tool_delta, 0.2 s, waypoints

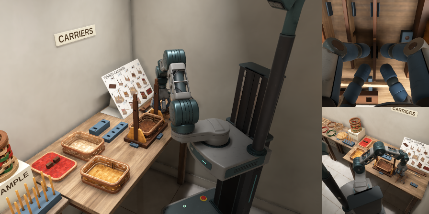R 16 787 1378, 0 100 0, -95 0 -32, 30, tips 0 -25 158, 24 0 157, 0 25 157, -24 0 157. Base. Camera 1646, 1 49 87, 100 -2 0

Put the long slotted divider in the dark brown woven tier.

R500500514501500502499t500500500i500500500m500500501r499500501 B501500500
